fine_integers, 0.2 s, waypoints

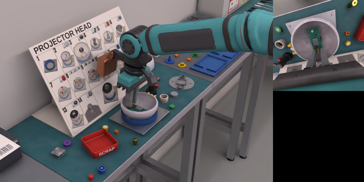R 687 55 52, 10 1 -99, -11 99 0, 15. Camera -72 837 803, 57 -61 -55, -73 -69 1
68650,5504,5238,-1710,30313,102,1515

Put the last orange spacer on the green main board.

68341,6238,7536,-2734,30316,163,1515
